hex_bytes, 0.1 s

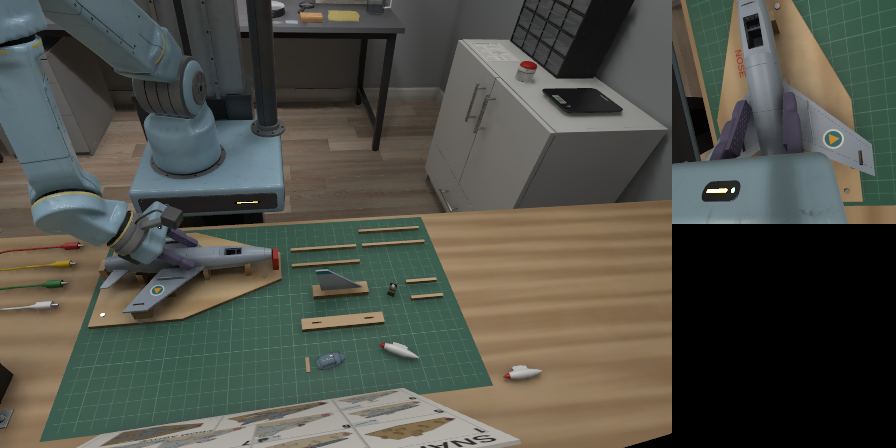R -228 525 432, 67 73 9, 13 0 -99, 39. Base. Camera 583, 4 70 72, 100 -6 0

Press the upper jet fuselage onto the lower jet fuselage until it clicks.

800800800800800800499800800800
